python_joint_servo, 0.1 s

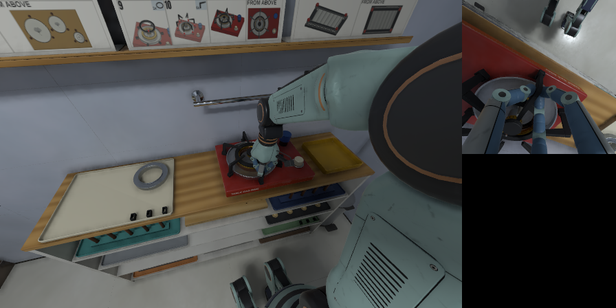R joints 12 0 115 3 54 -94, 365 -73 114, 0 0 -100, 16 99 0, 3, tips 0 -14 147, 5 4 146, -6 4 145. Torso joints 151. Base. Head -23 45. Camera 58 179 584, 65 -27 -71, -39 -92 0
arm.servo_j([0.201, -0.008, 2.013, 0.047, 0.941, -1.634])
arm.gripper.move(0.003)
arm.move_thumb(0.000, -0.014, 0.147)
arm.move_index(0.005, 0.004, 0.146)
arm.move_middle(-0.006, 0.004, 0.145)
torso.move(0.151)
base.move(0.000, 0.000, 0.000)
head.move(-0.395, 0.784)

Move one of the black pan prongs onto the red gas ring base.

arm.servo_j([0.201, -0.014, 2.007, 0.047, 0.952, -1.634])
arm.move_thumb(0.000, 0.001, 0.138)
arm.move_index(-0.012, -0.007, 0.133)
arm.move_middle(0.010, -0.006, 0.133)
head.move(-0.394, 0.784)
